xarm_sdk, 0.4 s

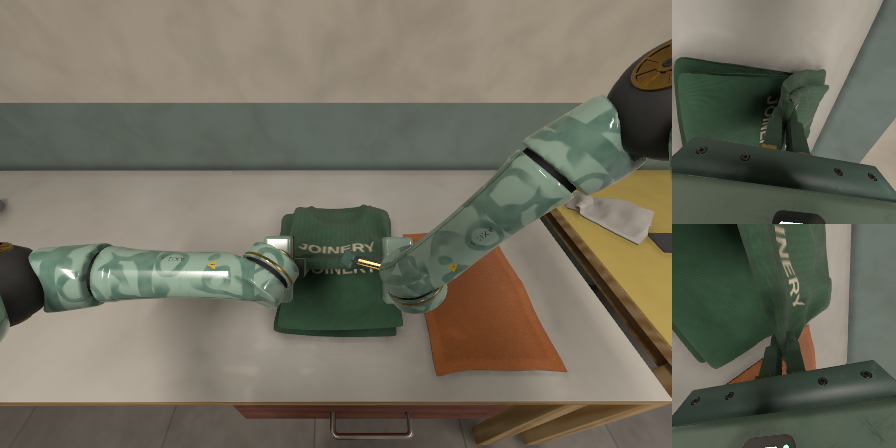R 494 -106 937, 67 -1 -74, 74 -1 67, 7. L 496 100 936, 66 1 -75, 75 0 66, 8. Base. Head 0 45. Camera 134 0 1416, 71 0 -71, 0 -100 0
right.set_servo_cartesian([493.6, -106.2, 936.7, 138.1, 0.1, 89.3])
right.set_gripper_position(55)
left.set_servo_cartesian([495.9, 100.2, 936.0, 138.6, -0.3, 90.7])
left.set_gripper_position(58)
base.move(0.0, 0.0, 0.0)
head.move(0.0, 45.0)

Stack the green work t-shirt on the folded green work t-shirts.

right.set_servo_cartesian([471.6, -105.3, 919.0, 140.6, 0.6, 89.3])
right.set_gripper_position(36)
left.set_servo_cartesian([456.7, 100.1, 901.9, 141.9, -0.3, 90.6])
left.set_gripper_position(46)
base.move(-0.1, -0.2, 0.0)
head.move(0.0, 45.1)
